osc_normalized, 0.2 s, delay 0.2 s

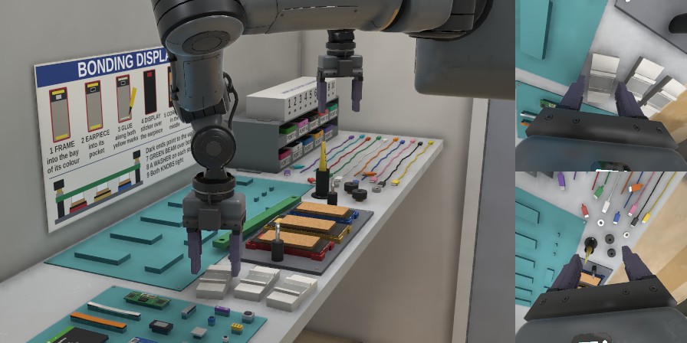R 352 -320 199, 0 0 -100, -81 -59 1, 74. L 360 285 28, -1 0 -100, -96 -27 0, 56. Base. Camera -133 1186 476, 40 -87 -27, -91 -42 0

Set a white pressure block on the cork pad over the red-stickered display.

[0.000, 0.000, 0.000, 0.000, 0.000, 0.000, -0.56, 0.002, 0.000, -0.041, 0.000, 0.000, 0.000, -0.20, 0.000, 0.000, 0.000]
